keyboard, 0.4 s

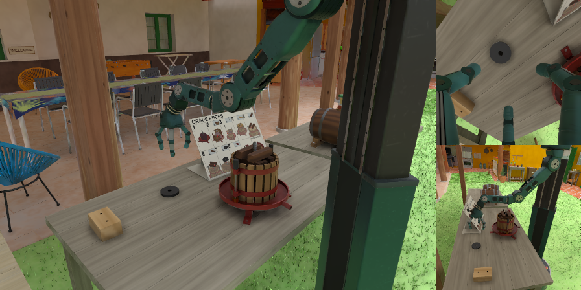R -185 411 1117, 0 100 0, 91 0 -42, 97, tips 0 -57 153, 49 29 153, -49 28 152. Base. Camera 619, 0 34 94, 100 1 0

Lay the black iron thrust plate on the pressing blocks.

> a24 f6 w4 q1
